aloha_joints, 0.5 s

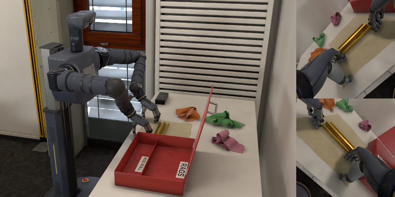R joints 95 11 -129 118 -146 64 -65, 418 14 815, -2 -1 -100, 96 30 -2, 55, tips 15 11 125, 21 82 126, 4 82 125, -12 83 121, -28 85 109. L joints 68 64 -108 135 15 -64 87, 402 204 815, 2 -1 -100, -99 11 -2, 56, tips 15 -11 124, 21 -82 125, 4 -82 125, -12 -83 121, -28 -85 110. Torso joints 680. Base. Camera 1031 -1624 1747, -31 87 -38, 94 33 0
[1.191, 1.116, -1.878, 2.348, 0.261, -1.118, 1.521, 0.58, 0.015, -0.011, 0.124, 0.021, -0.082, 0.125, 0.004, -0.082, 0.125, -0.012, -0.083, 0.121, -0.028, -0.085, 0.110, 1.652, 0.185, -2.243, 2.062, -2.544, 1.123, -1.141, 0.58, 0.015, 0.011, 0.125, 0.021, 0.082, 0.126, 0.004, 0.082, 0.125, -0.012, 0.083, 0.121, -0.028, 0.085, 0.109, 0.680, 0.000, 0.000, 0.000]

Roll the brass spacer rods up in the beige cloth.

[1.189, 1.116, -1.879, 2.347, 0.256, -1.118, 1.524, 0.24, 0.017, -0.037, 0.120, 0.021, -0.068, 0.123, 0.004, -0.074, 0.124, -0.012, -0.075, 0.121, -0.028, -0.076, 0.110, 1.653, 0.187, -2.245, 2.063, -2.542, 1.121, -1.140, 0.24, 0.016, 0.037, 0.120, 0.021, 0.069, 0.124, 0.004, 0.073, 0.124, -0.012, 0.075, 0.121, -0.028, 0.076, 0.109, 0.680, 0.000, 0.000, 0.000]
